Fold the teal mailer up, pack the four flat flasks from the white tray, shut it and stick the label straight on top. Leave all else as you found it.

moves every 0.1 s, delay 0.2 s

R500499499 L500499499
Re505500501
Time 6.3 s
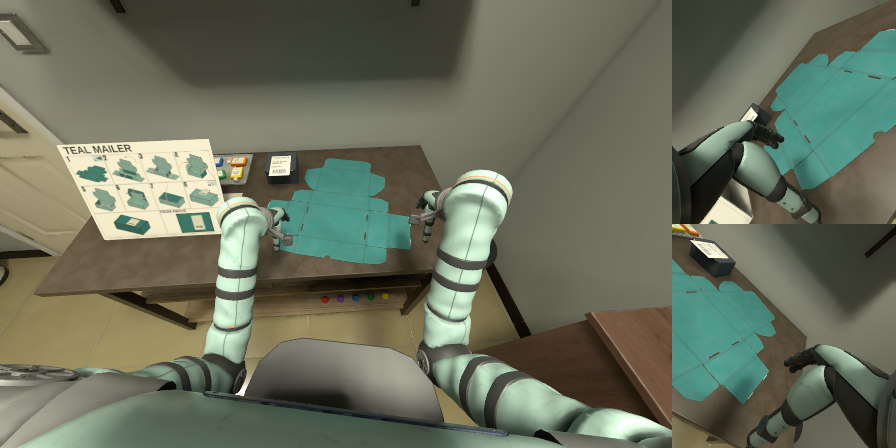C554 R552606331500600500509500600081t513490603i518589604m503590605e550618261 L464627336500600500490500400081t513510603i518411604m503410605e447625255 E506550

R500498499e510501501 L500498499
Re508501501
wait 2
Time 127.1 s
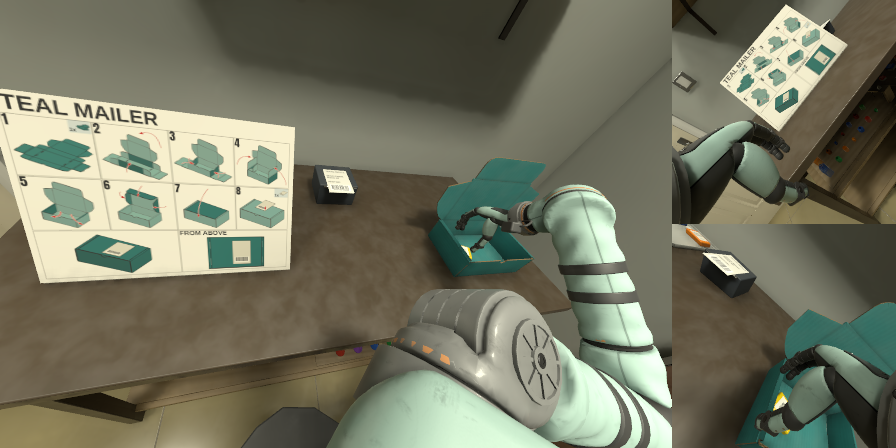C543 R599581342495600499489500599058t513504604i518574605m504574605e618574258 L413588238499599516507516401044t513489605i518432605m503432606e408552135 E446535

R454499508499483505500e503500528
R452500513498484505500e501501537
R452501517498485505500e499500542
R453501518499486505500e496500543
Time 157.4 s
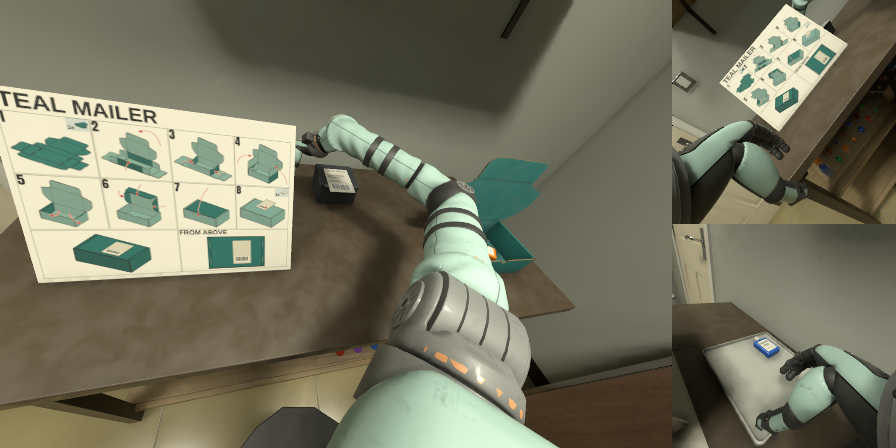C543 R480590389459587471444501583056t512505605i517574606m504573605e576559340 L413587238499599516506516401044t513489605i518432605m503432606e409551134 E446535

R452510521501511501500
R451510520501512500500
R451510519501514500500
R454509516501515501500
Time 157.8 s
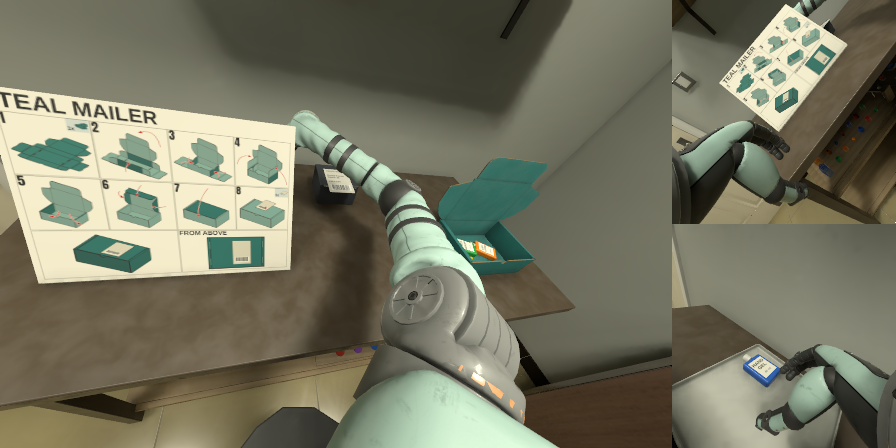C543 R457596400455586478457501590056t512505605i517574606m504573605e547568346 L413588238499599516506516401044t513489605i518432605m503432606e409551134 E446535

R472504508502510501500
R490500501
hold
R501498499500500500500
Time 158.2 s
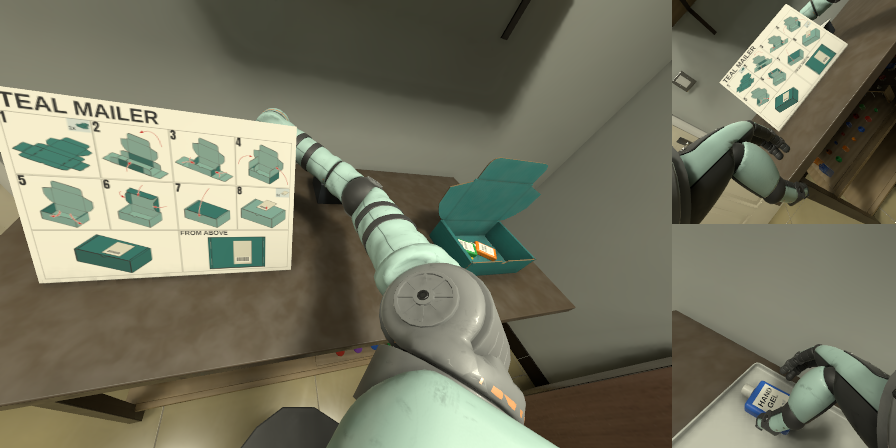C543 R444598405452586485471500596056t512505605i517574606m504573605e533570345 L413588237499599516506516401044t513489605i518432605m503432606e409551134 E446535

hold
hold
R500508499
R501517499
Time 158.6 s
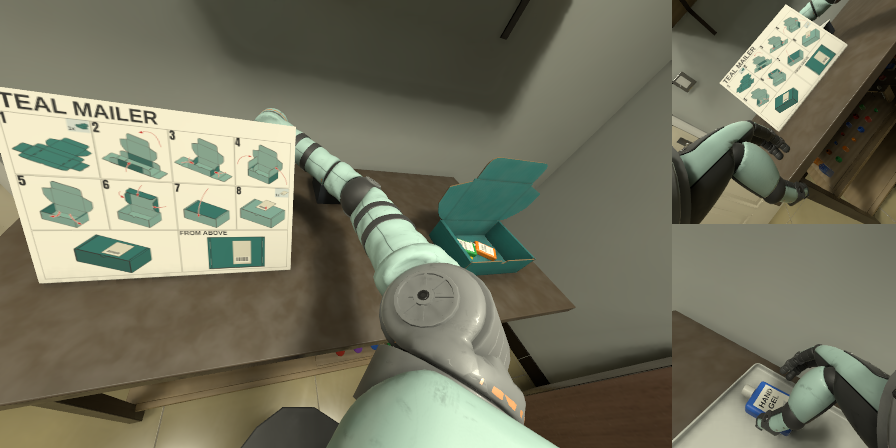C543 R444598405452587485471500596056t512505605i517574606m504573605e532570345 L413588238499599516506516401044t513489605i518432605m503432606e409551134 E446535

R501518499
R500514499
R501507499
hold
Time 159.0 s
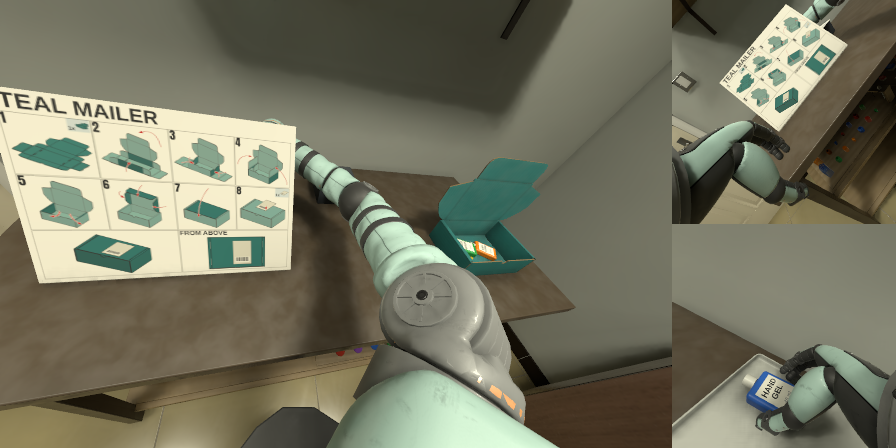C543 R443606405452586485471500596056t512505605i517574606m504573605e531573344 L413588238499599516506516401044t513489605i518432605m503432606e409551134 E446535

hold
Rm499500500
Rt500502500i500498500m499497500
Rt500504500i500496500m499495500
hold
Rt500504500i500496500m499495500
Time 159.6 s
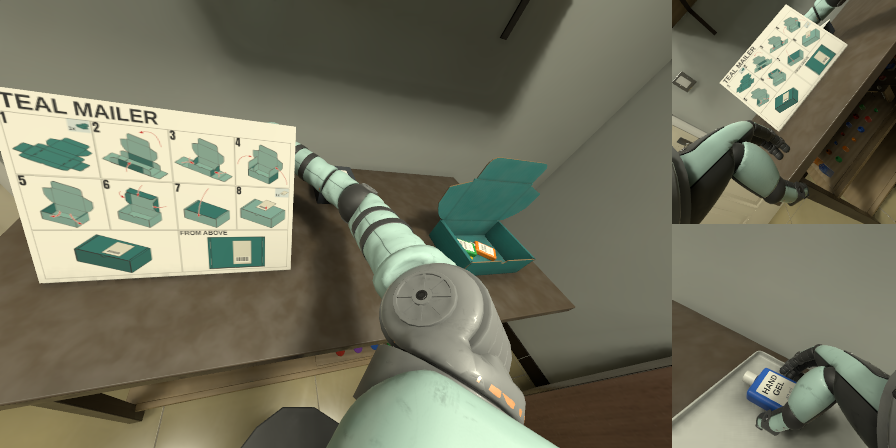C543 R443607405452586486471499596055t512506605i517573606m504573605e531573344 L413588238499599516506516401044t513489605i518432605m503432606e409551134 E446535

Rt500504500i500496500m500495500
Rt500504500i500496500m500495500
Rt500504500i500495500m500495500
Rt500499500i501500500m499495500
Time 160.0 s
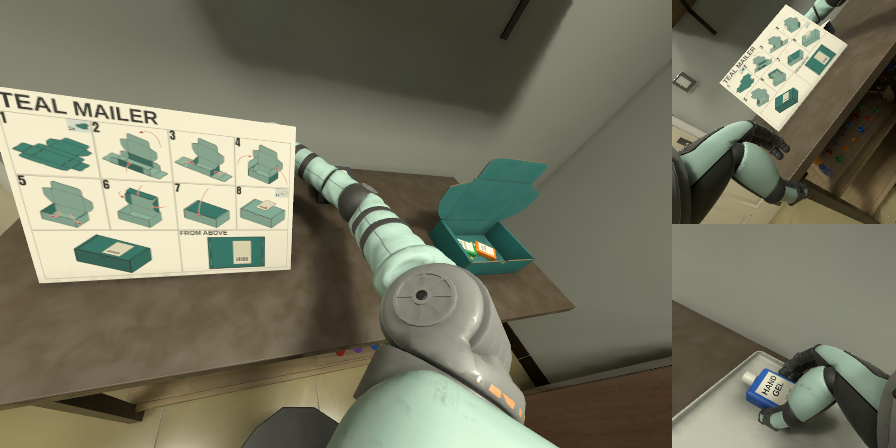C543 R443607405452586486471499596045t513510605i517567606m504568605e531573344 L413588238499599516506516401044t513489605i518432605m503432606e409551134 E446535

Rt500501500i500499500m499500500
Rt501508499i500496499m500499500
Rt501514499i500492499m500498500
Rt501515498i500491499m500496500
Ri500490499m500495500
Rm500494499
Rt501514498
hold
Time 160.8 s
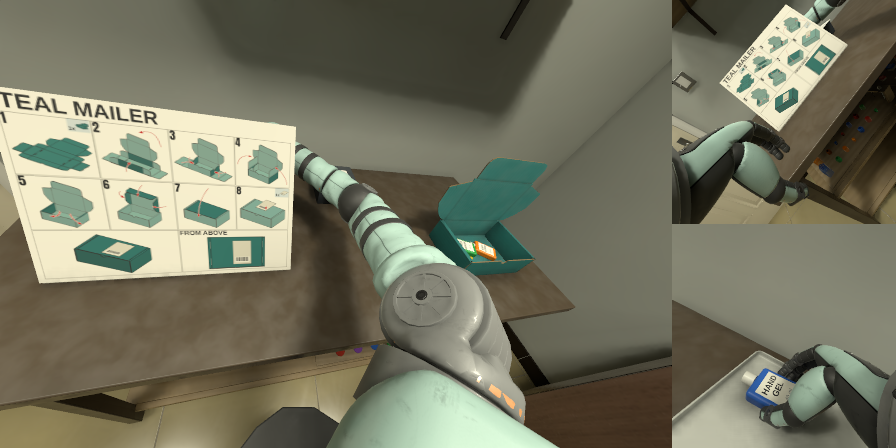C543 R443607405452586486471499596042t513512605i518566606m504567605e531573344 L413588238499599516506516401044t513489605i518432605m503432606e409551134 E446535

hold
R502487498
R505476496500498500500
R520473490500492500500
R536476483500485500500
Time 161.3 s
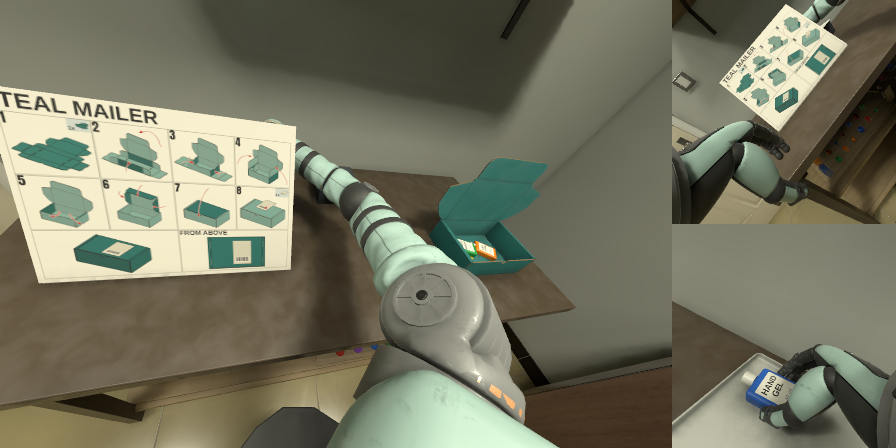C543 R444603405452587485470500595041t513512605i518566606m504566605e532573344 L413588238499599516506516401044t513489605i518432605m503432606e409551134 E446535

R544478479500482500500
R545481476499482500500
R544484474499482500500
R543485473500483500500
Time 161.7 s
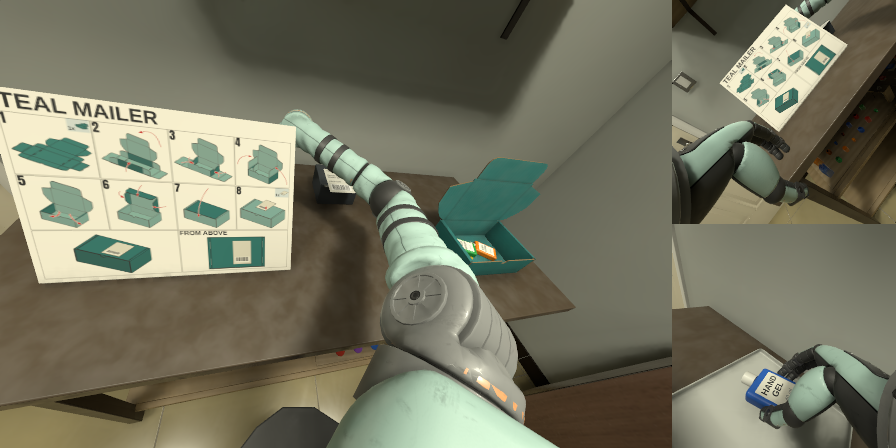C543 R462593396457587475448499585041t513512605i518566606m504566605e553567345 L413587238499599516506516401044t513489605i518432605m503432606e409551134 E446535

R543487471499485500500
R543489469499486500500
R543490468499487500500
R543492467499489500500e536495482
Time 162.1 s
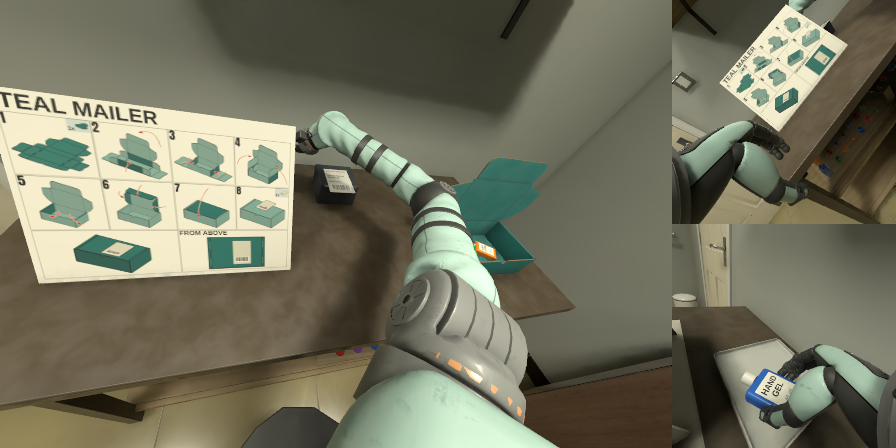C543 R478589385463587467432499573041t513512605i518566606m504566605e569562342 L413588238499599516506516401044t513489605i518432605m503432606e409551134 E446535

R542494467499492500500e536505478
R543495467499494500500e536511474
R544495468499496499500e533515472
R545494469e533515468
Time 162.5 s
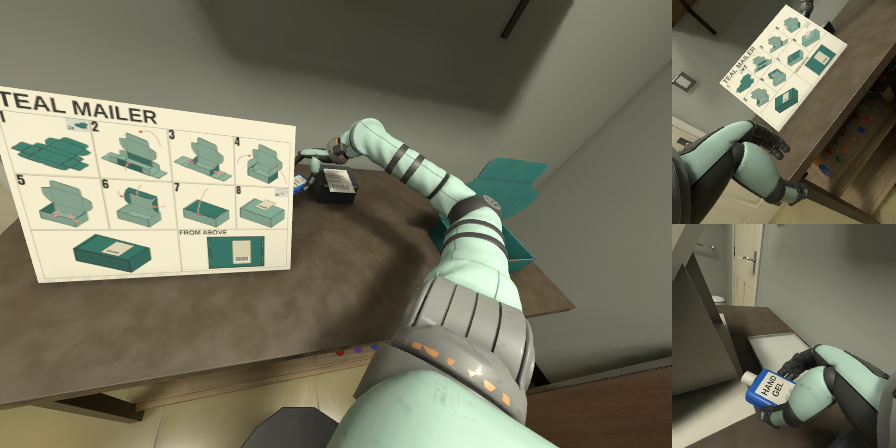C543 R497586371468587462422499563041t513512605i518566606m504566605e587560333 L413587238499599516506516401044t513489605i518432605m503432606e409551134 E446535

R546495470500501500500e532514464
R547496472500504500500
R548496473499507499500
R548496475499508499500
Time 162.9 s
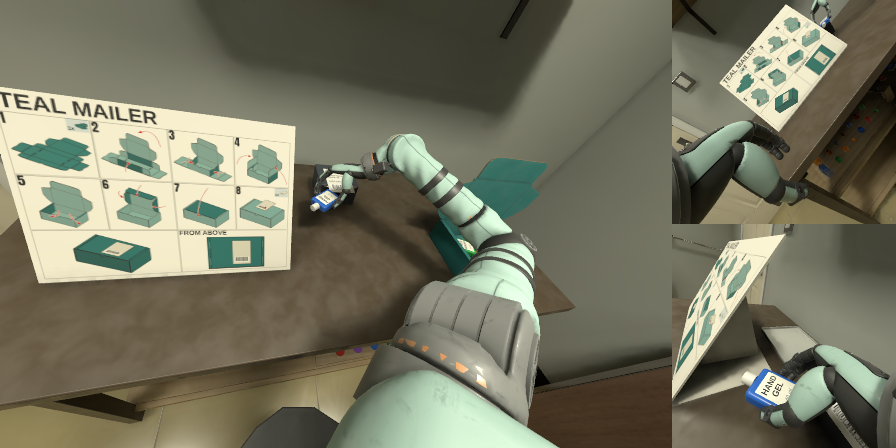C543 R517585359468587462422498563041t513512605i518566606m504566605e602567318 L413588238499599516506516401044t513489605i518432605m503432606e409552134 E446535

R549497477499510500500
R551497479499512500500
R552496481499514500500e515504447
R552497483499515500500e510504448
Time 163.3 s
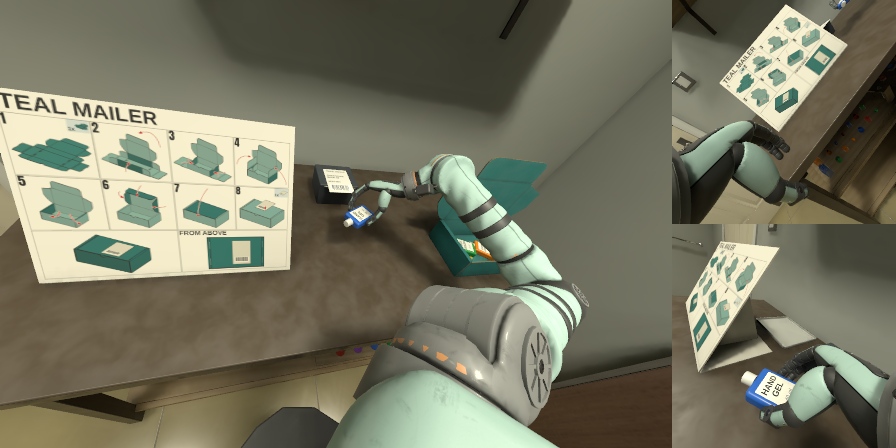C543 R538584349463587467432499573041t513512605i518566606m504566605e615571297 L413588238499599516506516401044t513489605i518432605m503432606e408552135 E446535

R553497486500516500500e507502449
R554497488500517500500e503497452
R554498490499518499500e500498458
R554497493499518499500
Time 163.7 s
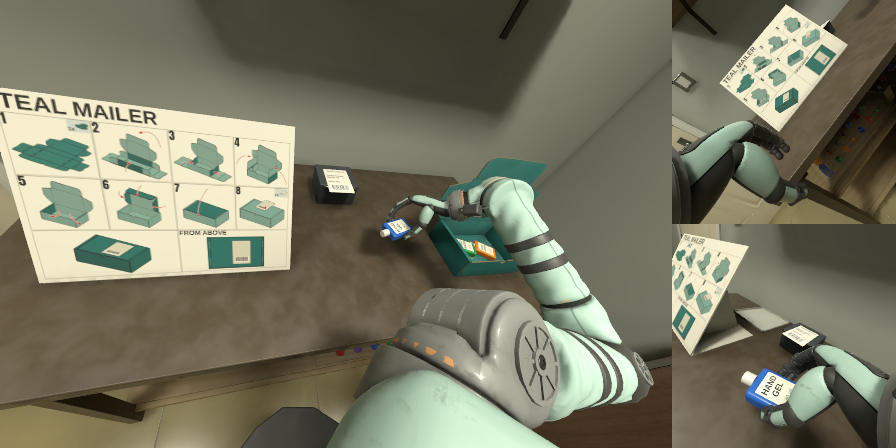C543 R563583342454586478454499589041t513512605i518566606m504566605e620573268 L413588238499599516506516401044t513489605i518432605m503432606e408552135 E446535

R555497496500518500500
R555498498500518500500
R555499501500518500500
R555499504500518500500e498500492
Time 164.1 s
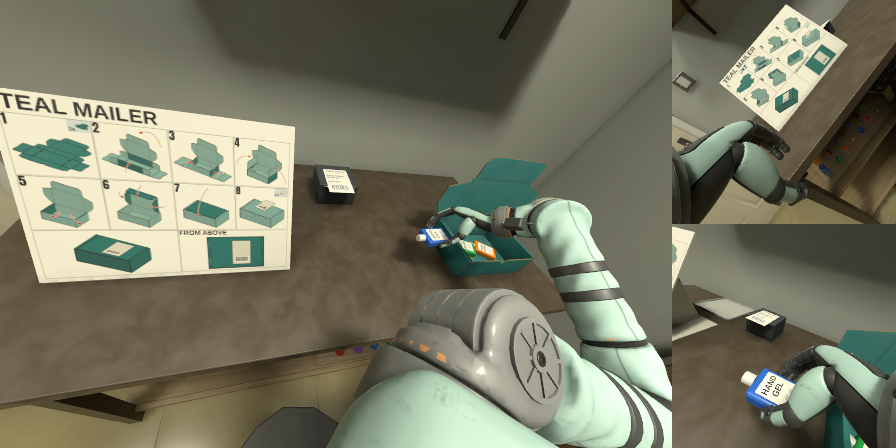C543 R584582341451586489477499597041t513512605i518566606m504566605e619572257 L413588238499599516507516401044t513489605i518432605m503432606e408552135 E446535

R554499507500518499500
R554500510500517499500
R553500512500516500500
R552501515500516500500
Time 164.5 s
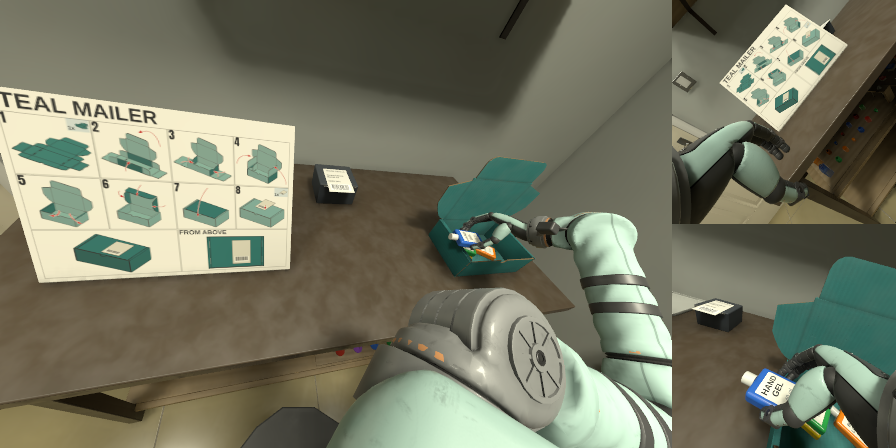C543 R610582345450586503506499600041t513512605i518566606m504566605e619570253 L413587238499599516506516401044t513489605i518432605m503432606e408552135 E446535

R551502517500515499500e504498519
R550502519501514499500
R549502521501514499500
R545502521500513499500
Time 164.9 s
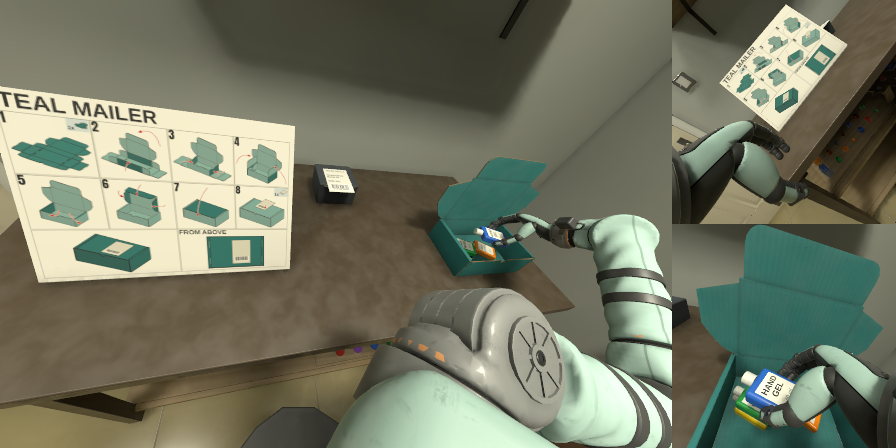C543 R632583353451586514527500596041t513512605i518566606m504566605e621568260 L413587238499599516506516401044t513489605i518432605m503432606e408552135 E446535

R528502513500508499500
hold
hold
R501498498
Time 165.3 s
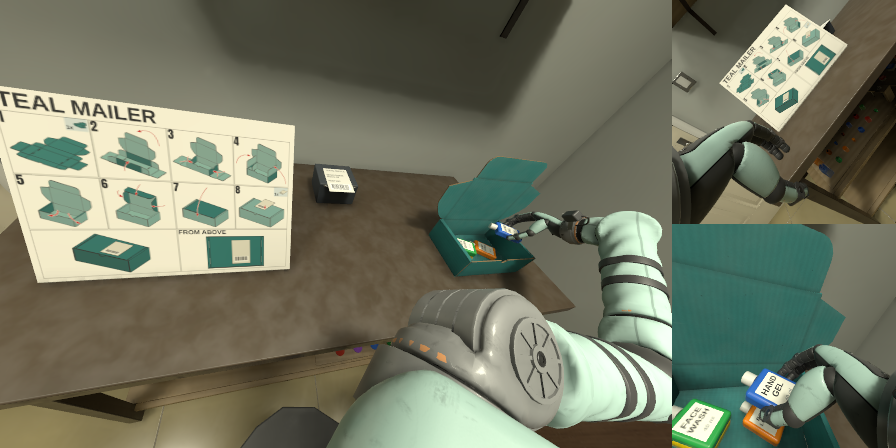C543 R644585359453586519538500593041t513512605i518566606m504566605e621566268 L413587238499599516506516401044t513489605i518432605m503432606e408552135 E446535

R501501499
R501514501
R500527503
R500531504
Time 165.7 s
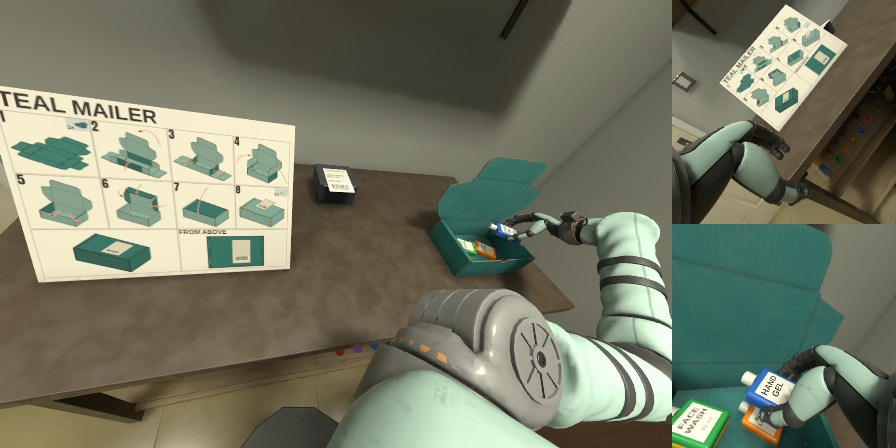C543 R644586359454586520538499592041t513512605i518566606m504566605e621567268 L413587238499599516506516401044t513489605i518432605m503432606e408552135 E446535

R500529503
R500521501
R500514500e495513503
R500506499e497508502
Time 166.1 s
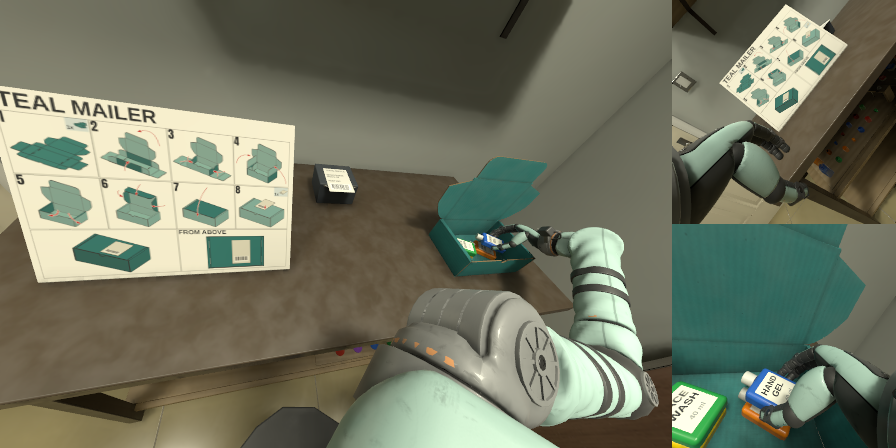C543 R644599361454586520538500592041t513512605i518566606m504566605e619574269 L413587238499599516506516401044t513489605i518432605m503432606e408552135 E446535

hold
hold
hold
hold
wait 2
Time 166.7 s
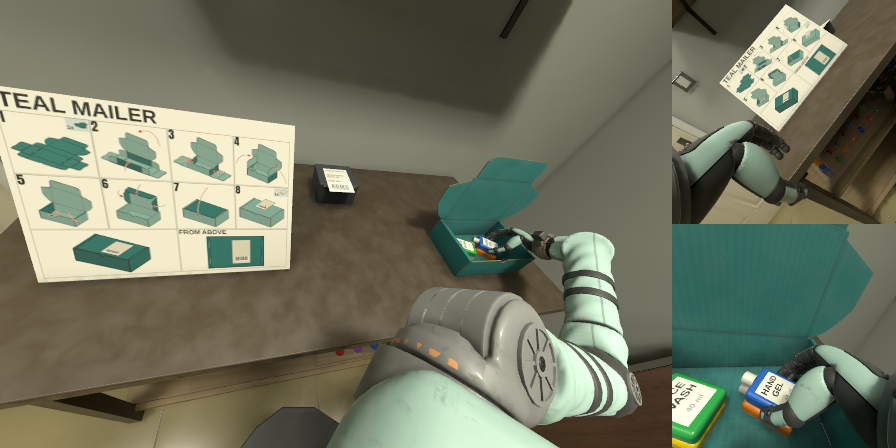C543 R644602361454587520538499592042t513511605i518566605m504566605e618578270 L413587238499599516506516401044t513489605i518432605m503432606e408552135 E446535

Rt500507499i499495499m500497499
Rt500499500i500499500m500499500
Ri500501500m500501500
Rt500499500i500502500m500502500
Rt500499500i500503500m500503500
Rt500498500i500503500m500503500
Rt500497500i500504500m500503500
hold
Rt500499500
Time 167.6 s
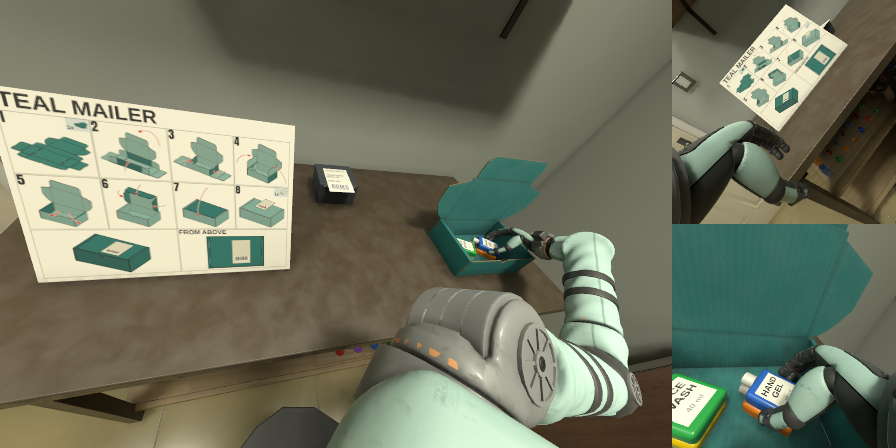C543 R644602361454587520538499592051t512507605i518571606m504571605e618578270 L413587238499599516506516401044t513489605i518432605m503432606e408552135 E446535

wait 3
R500487499
R500467499
R496458496500498499500m499501500
R488461492499493498500
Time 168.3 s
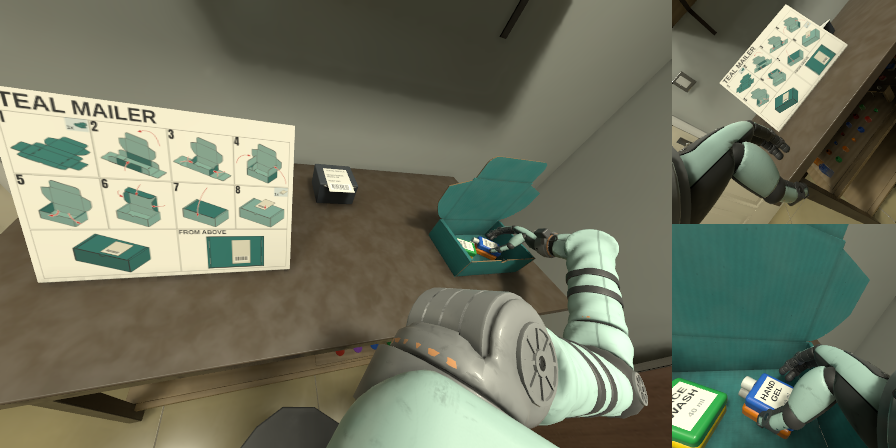C543 R644598361454586520539500592052t512507605i518572605m504571605e618576270 L413587238499599516506516401044t513489605i518432605m503432606e408552135 E446535

R481471489499488496500
R476483487499485495500
R474490486499483495500
R473493486499482495500
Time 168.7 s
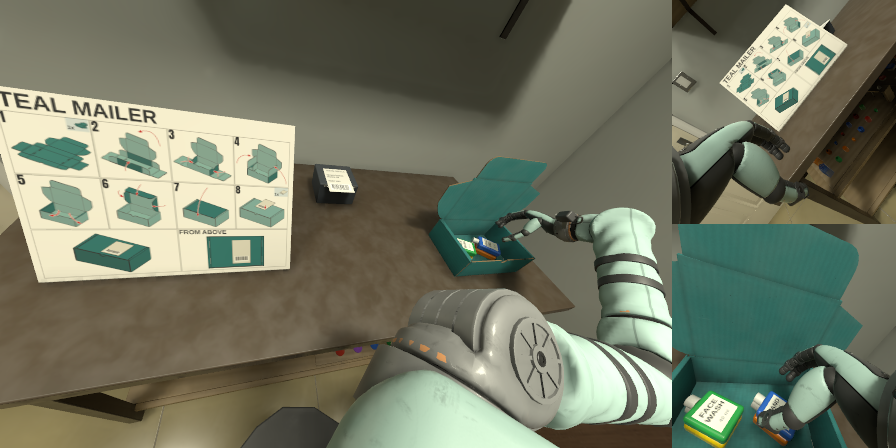C543 R638584358456589513526499596052t512507605i518572605m503572605e621567267 L413587238499599516506516401044t513489605i518432605m503432606e408552135 E446535

R473494486499482495500e500500495
R472494487499482496500e499504498
R472495488500482496500e498509501
R472496489500482496500e498508501
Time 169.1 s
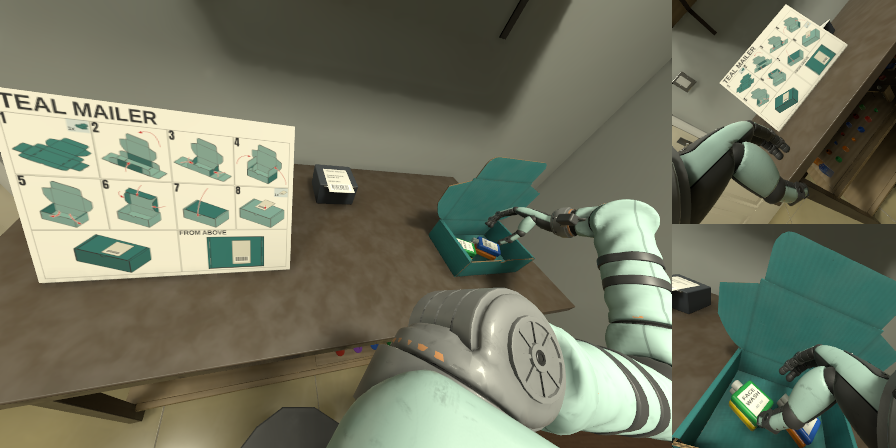C543 R624581351463593499496499600052t512507605i518572605m503572605e621566263 L413588238499599516507516401044t513489605i518432605m503432606e408552135 E446535

R472495489500481496500e500501502
R472496489501481496500
R472496489502482496500
R472497490501482497500
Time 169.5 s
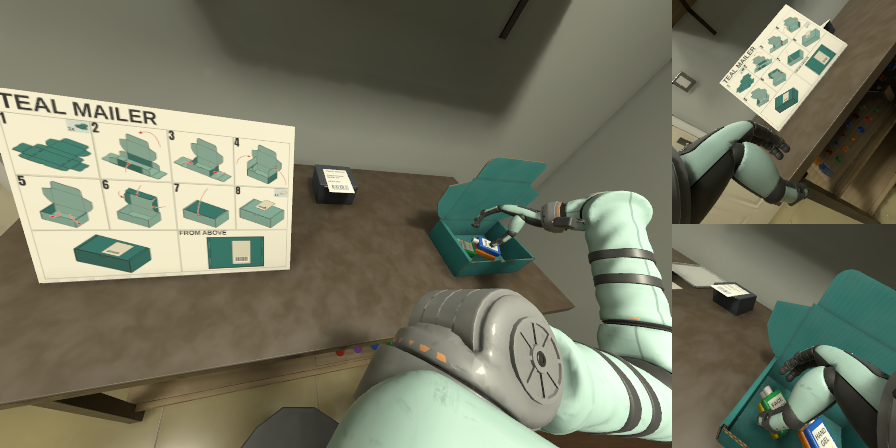C543 R612580346471595491469500595052t512507605i518572605m503572605e621568263 L413588238499599516507516401044t513489605i518432605m503432606e408552135 E446535

R472497490501482497500
R473497490502482497500
R472497490502482497500
R472497491503482497500e500502506
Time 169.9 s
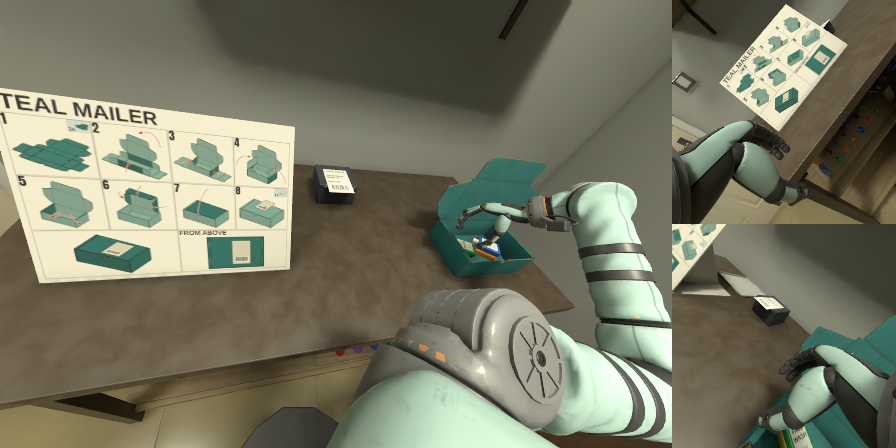C543 R599579341480597487444500583052t512507605i518572605m503572605e621567263 L413588238499599516507516401044t513489605i518432605m503432606e408552135 E446535

R472498491503482498500e499505509
R472498491502482498500
R472498492503482498500
R472498492503482498500
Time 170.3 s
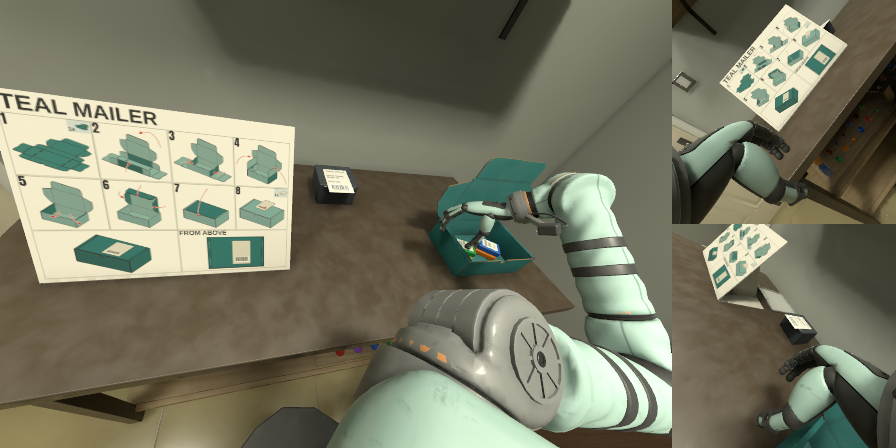C543 R587578337489598487424500565052t512507605i518572605m503572605e621567266 L413587238499599516506516401044t513489605i518432605m503432606e408552135 E446535

R472499491503482498500
R472499491504482499500
R471499492504482499500e498506517
R471499493503482499500
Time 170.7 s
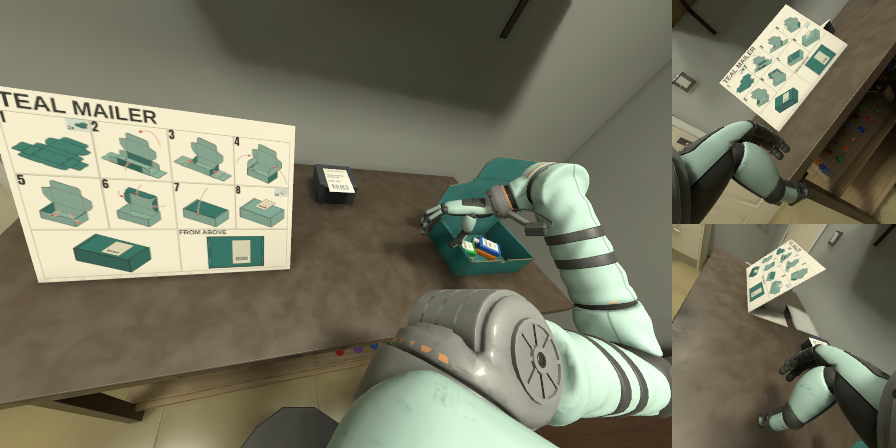C543 R576578334495599490410500544052t512507605i518572605m503572605e621567269 L413587238499599516506516401044t513489605i518432605m503432606e408552135 E446535

R471500493503483499500
R471500493504483500500e499499517
R471500493505482500500e496500522
R471500493504482500500
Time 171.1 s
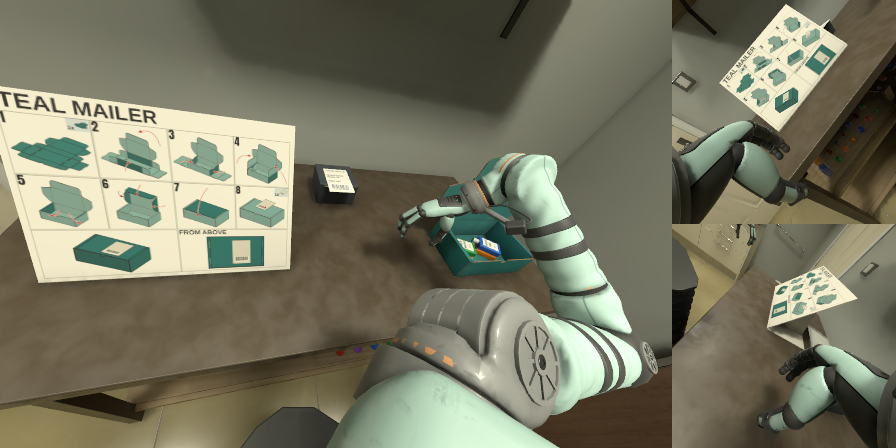C543 R561579331500600495401500515052t512507605i518572605m503572605e620569279 L413588238499599516506516401044t513489605i518432605m503432606e408552135 E446535

R478500495503487501500
R490499498502494501500
hold
hold
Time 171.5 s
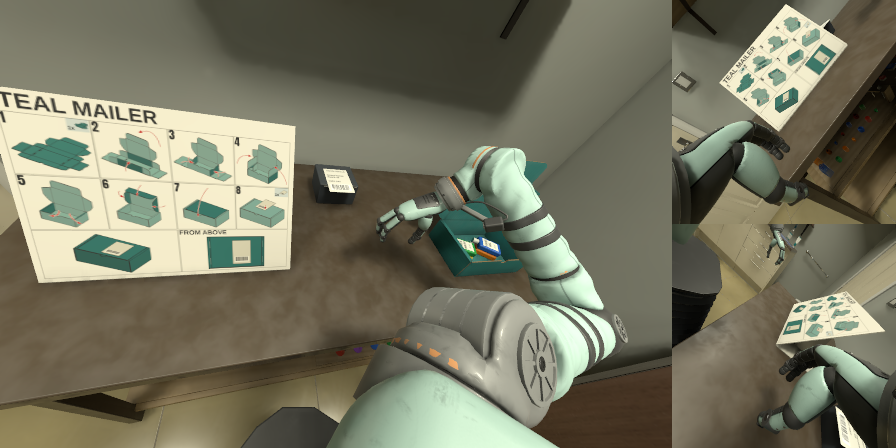C543 R552579329500600500400500495052t512507605i518572605m503572605e619569287 L413588238499599516506516401044t513489605i518432605m503432606e409552135 E446535

hold
hold
hold
hold
hold
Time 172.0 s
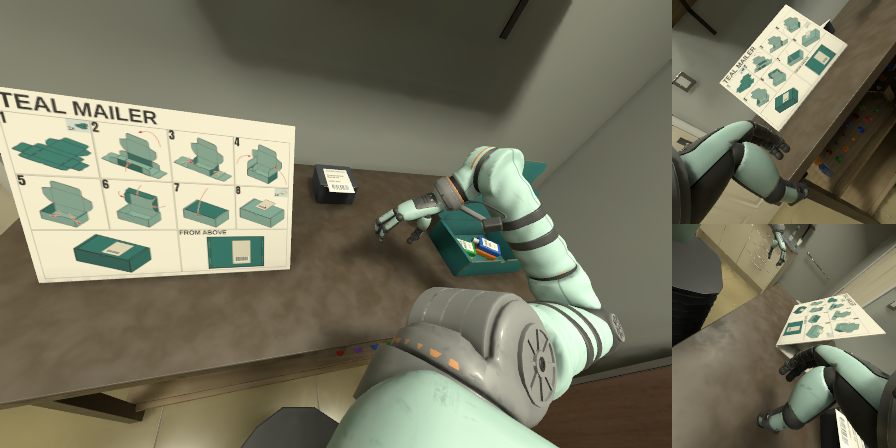C543 R552579329500600501400500495052t512507605i518572605m503572605e619570287 L413588238499599516506516401044t513489605i518432605m503432606e408552135 E446535

R501497499e502493499 L501496499
R501491499e507477496 L501489499501500501500e502490499
R502483498e510464495 L501481498e504481499
R502476498e510459496 L502475498e505477499
R502472499501500501500e510457499 L502472499e504475500
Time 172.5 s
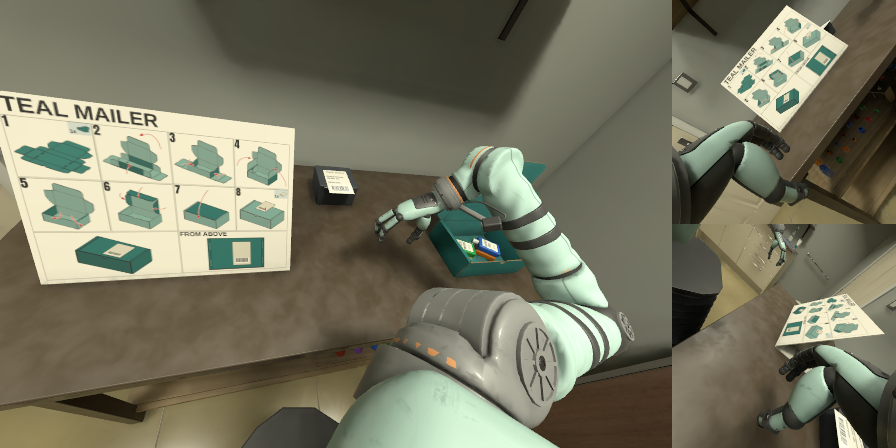C543 R551579330500600500400500495052t512507605i518572605m503572605e619566286 L412587238498599516506516402044t513489605i518432605m503432606e408551135 E446536

R501472499e508460501 L500472499e504476501
R500475499e506466503 L500475500e504478500
R499478500500500500500e505470504 L500479500e504480500
R500478500e505471504 L500479500e504480500
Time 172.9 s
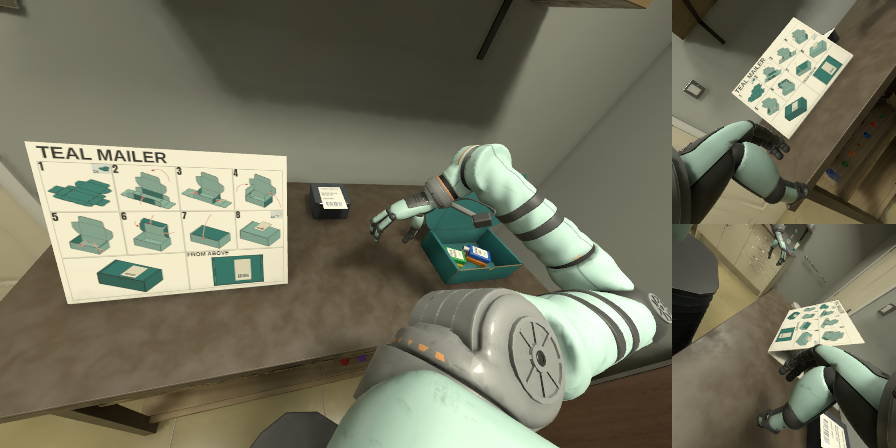C542 R544580335499600501400499494052t512507605i518572605m503572605e617561291 L406588242498599517507517402044t513489605i518432605m503432606e405553139 E446535

R501478499500500500500e505472503 L500478499e504479500
R500479499e504473504 L500480499e504480500
R500484500e504476503 L500485499e503483501
R500492500500500499500e502483502 L500493500500500499500e502489501
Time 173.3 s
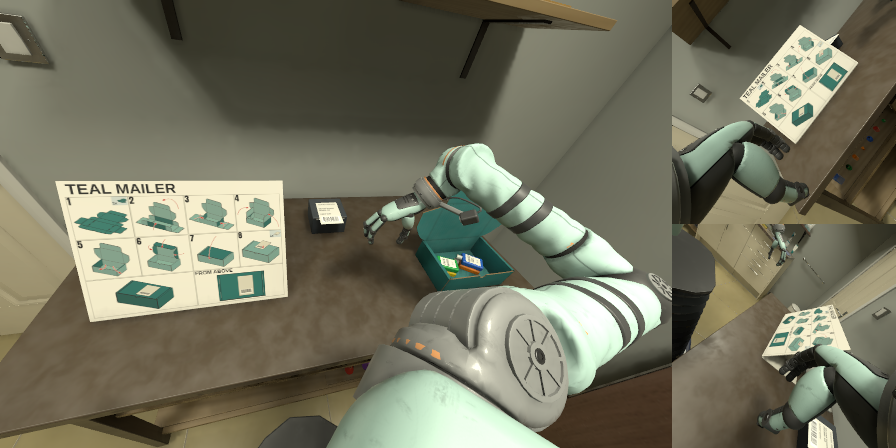C540 R538583339499600501400499494052t512507605i518572605m503572605e614560297 L401591246498599517508517402044t513489605i518432605m503432606e402555142 E446535

hold
hold
L499498499
R500497499
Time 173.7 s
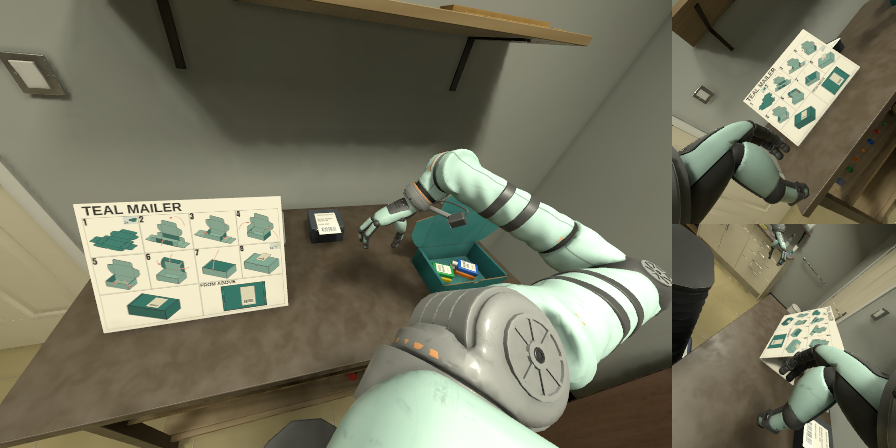C539 R535586341500600500400500493052t512507605i518572605m503572605e611559300 L397595248499599517508517402044t513489605i518432605m503432606e399558145 E446535

hold
B498498498
B493491491
B486481482
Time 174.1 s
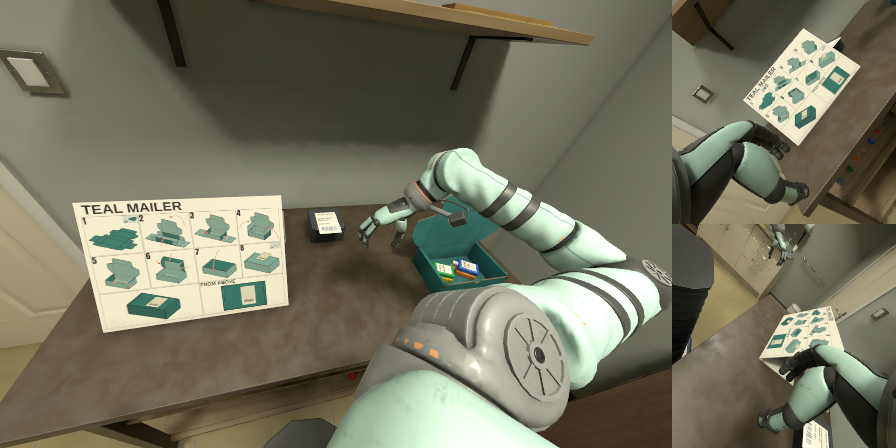C540 R535586341500600500400500494052t512507605i518572605m503572605e612559300 L397594248499599517508517402044t513489605i518432605m503432606e400557144 E446535

B479472473
L508495503499500501500 B472464465
B467457459
B464453455
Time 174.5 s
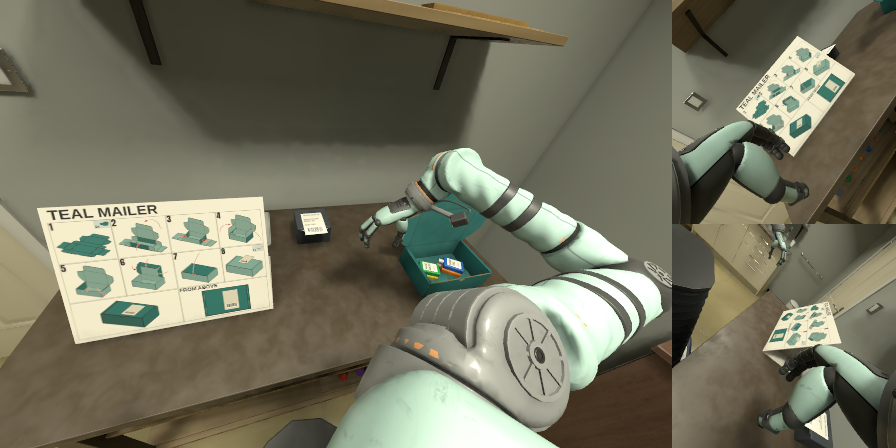C539 R536585341500600501400500494052t512507605i518572605m503572605e618559299 L399594248499599517508517402044t513489605i518432605m503432606e403557148 E446535

B462452453
L499499498 B461452452
B462453453
B465456457
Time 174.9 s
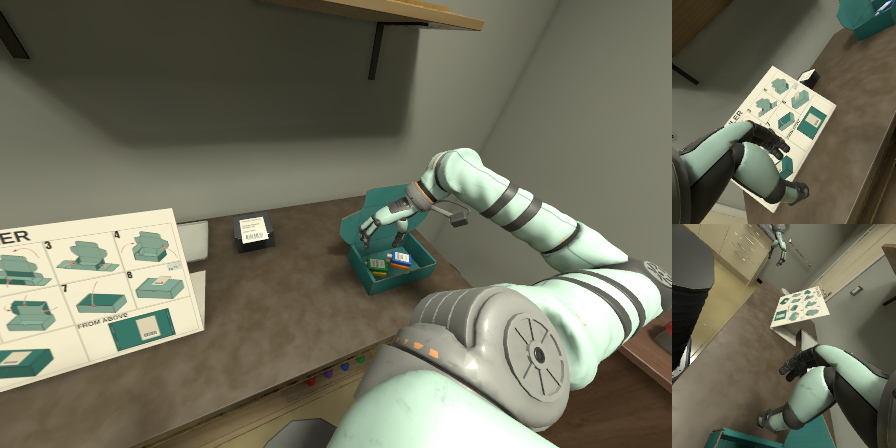C540 R535586341500600500400500494052t512507605i518572605m503572605e617559298 L398594247499599516508516402044t513489605i518432605m503432606e402557147 E446535

B470462463
B476469470
B483477478
B490487487
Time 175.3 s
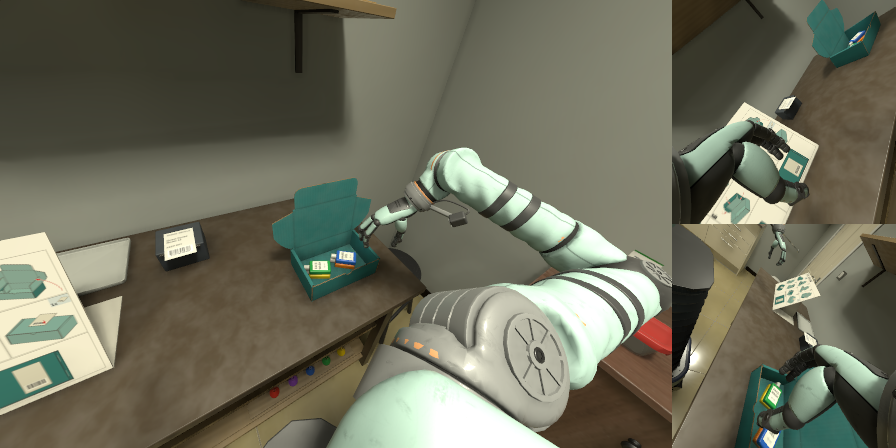C540 R534586341499600500400500494052t512507605i518572605m503572605e612559299 L397594247498599516508516402044t513489605i518432605m503432606e399557145 E446535

B497494494
B501491493
B501480485
B500468476
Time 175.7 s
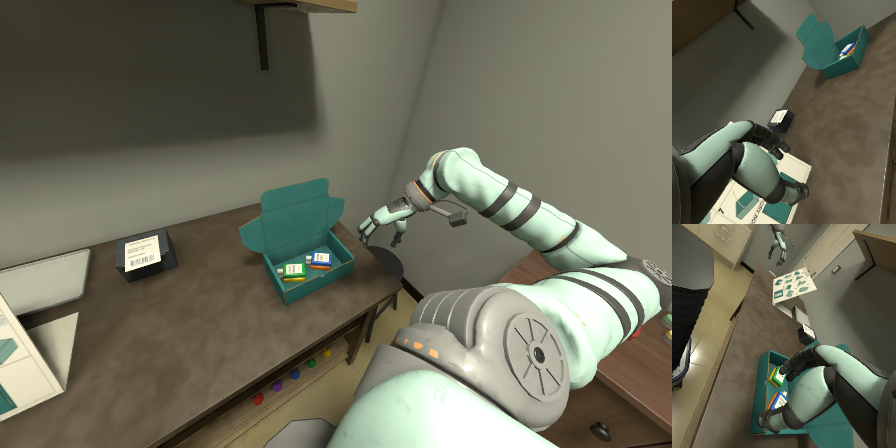C540 R534585341500600501400500493052t512507605i518572605m503572605e610559300 L397594247498599516508516402044t513489605i518432605m503432606e398557144 E446535

B500457468
B499448462
B499442457
B499439454
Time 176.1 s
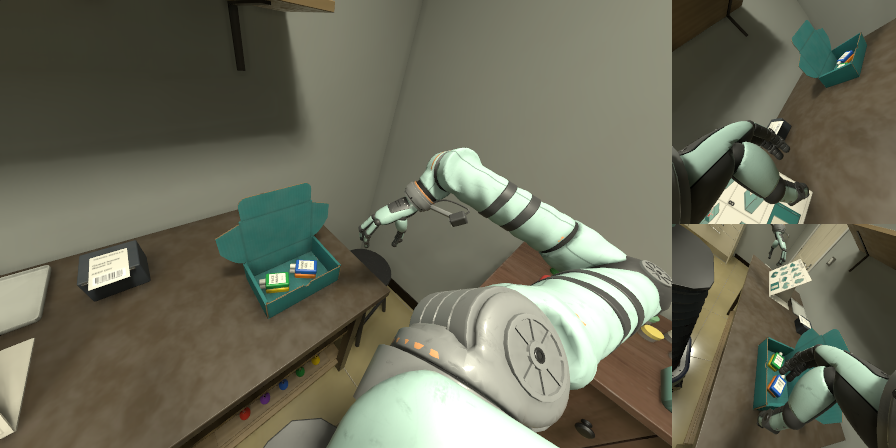C539 R536585342500600501400500494052t512507605i518572605m503572605e616559302 L398594248499599516508516402044t513489605i518432605m503432606e401557150 E446535

R499498497500500500500 B499437453
R500498498 B499439455
B499443457
B499450462
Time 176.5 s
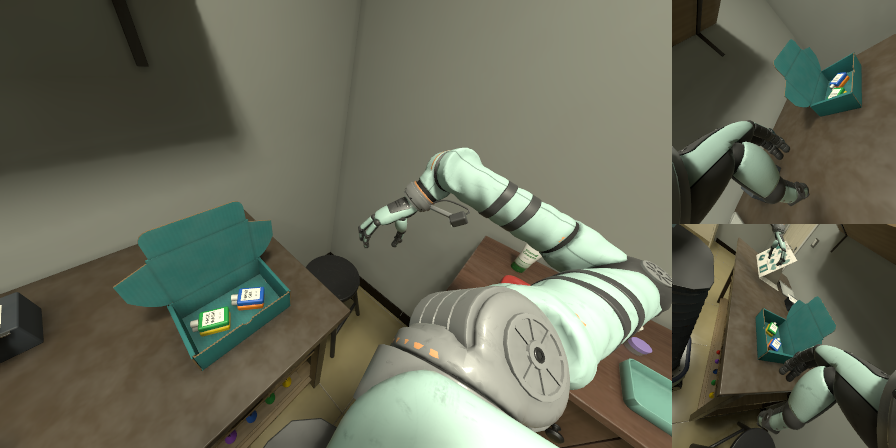C540 R535586341500600500400500494052t512507605i518572605m503572605e615559301 L398594247499599516508516402044t513489605i518432605m503432606e401557149 E446535

B499458468
B499469476
B500480485
hold
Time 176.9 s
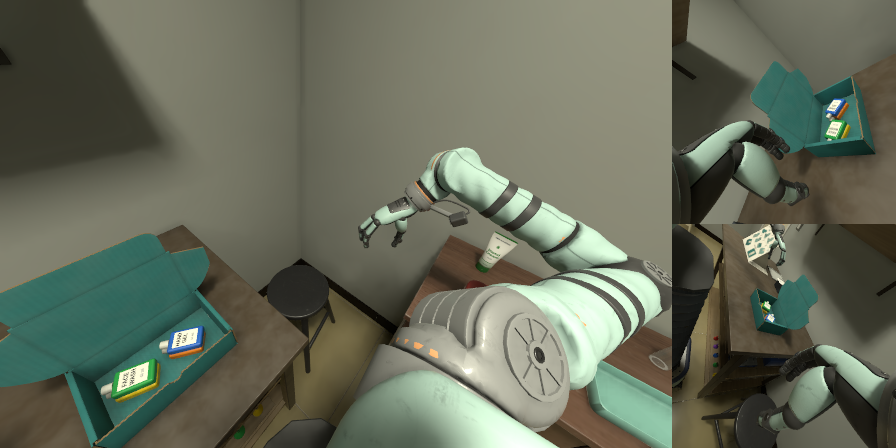C540 R535586340500600500400500494052t512507605i518572605m503572605e611559298 L397594247499599516508516402044t513489605i518432605m503432606e399557142 E446535

hold
hold
hold
hold
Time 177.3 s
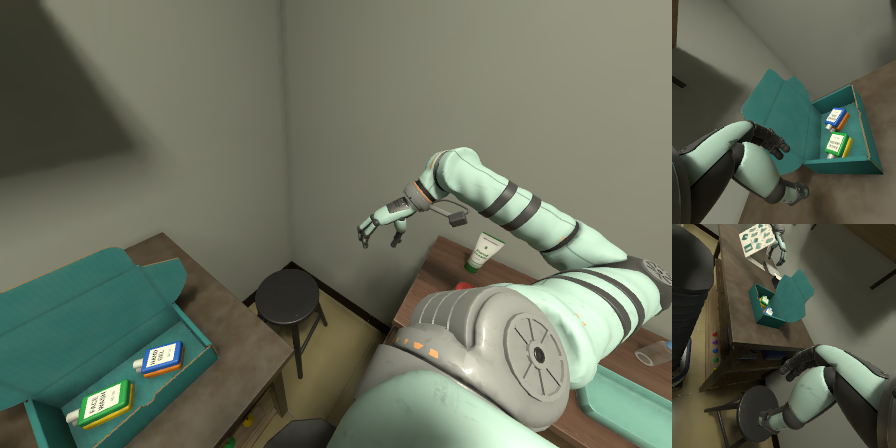C540 R534585341500600500400500494052t512507605i518572605m503572605e612559300 L397594247499599516508516402044t513489605i518432605m503432606e400557144 E446535

hold
hold
hold
hold
